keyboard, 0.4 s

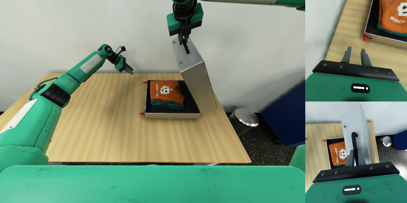R 134 172 490, 26 83 49, 95 -30 -1, 12. L -159 443 667, 63 76 17, 11 13 -99, 31. Base. Head 0 50. Camera 577, 0 77 64, 100 0 0

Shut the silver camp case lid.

R> a53 f31 w1 l4 x3
